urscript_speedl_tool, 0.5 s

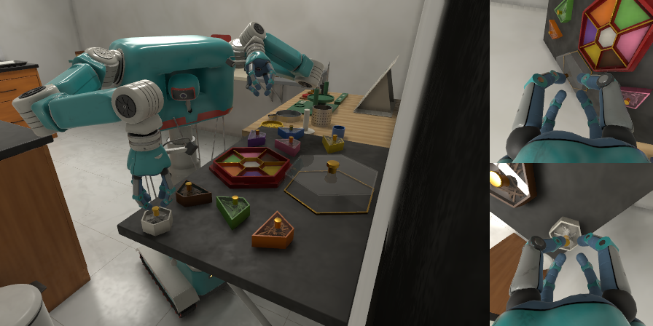R -193 352 530, 0 100 1, -41 1 -91, 28, tips 0 -20 123, 21 0 123, 0 21 123, -21 0 123. L 53 199 898, 13 65 -75, -77 54 33, 27, tips 0 20 123, 20 0 123, 0 -20 123, -20 0 123. Base. Camera 431, 0 45 89, 100 0 0

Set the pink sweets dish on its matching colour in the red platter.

speedl(in_tool([-0.020, 0.003, 0.004, 0.00, 0.00, 0.00]), a=5) # right
rq_move(199) # right
set_thumb([0.000, 0.000, 0.000]) # right
set_index([0.000, 0.000, 0.000]) # right
set_middle([0.000, 0.000, 0.000]) # right
set_ring([0.000, 0.000, 0.000]) # right
speedl(in_tool([0.000, 0.000, 0.000, 0.00, 0.00, 0.00]), a=5) # left
rq_move(199) # left
set_thumb([0.000, 0.000, 0.000]) # left
set_index([0.000, 0.000, 0.000]) # left
set_middle([0.000, 0.000, 0.000]) # left
set_ring([0.000, 0.000, 0.000]) # left
set_base([0.000, 0.000, 0.000])
